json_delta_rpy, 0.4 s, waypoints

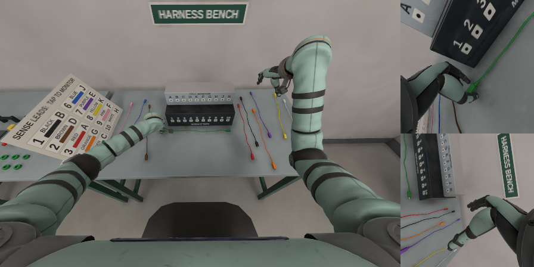R 549 -278 311, 22 -34 -92, 85 52 1, 81, tips 13 -10 103, 18 89 104, 3 90 105. L 575 220 13, 0 17 -99, -100 0 0, 15, tips 13 -20 105, 13 -59 105, 5 -37 62. Base. Head 0 51. Camera 84 -1 630, 60 0 -80, -1 -100 0

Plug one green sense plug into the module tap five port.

{"right": {"position": {"x": 0.2, "y": 0.0, "z": -0.2}, "rotation": {"roll": -0.1, "pitch": 0.0, "yaw": 0.0}, "thumb": {"thumb_x": -0.1, "thumb_y": 0.1, "thumb_z": 0.0}, "index": {"index_x": 0.1, "index_y": -0.1, "index_z": 0.0}}, "left": {"position": {"x": 0.0, "y": -2.0, "z": -0.7}, "grip": 0.09, "thumb": {"thumb_x": 0.0, "thumb_y": -6.0, "thumb_z": 0.0}, "index": {"index_x": 0.0, "index_y": 4.0, "index_z": 0.0}, "middle": {"middle_x": -0.1, "middle_y": -0.1, "middle_z": -0.3}}, "base": {"forward": 0.0, "left": 0.2, "turn_left": 0.0}, "head": {"pan": 0.1, "tilt": 0.0}}
